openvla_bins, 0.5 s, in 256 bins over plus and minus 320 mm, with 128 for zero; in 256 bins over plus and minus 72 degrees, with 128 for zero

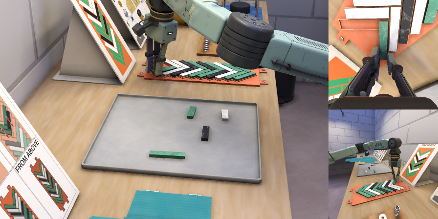R -23 -117 1430, -11 84 53, 59 48 -65, 14. Base. Camera 586, 1 -89 -46

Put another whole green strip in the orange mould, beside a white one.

128 129 129 120 131 120 1 128 128 128
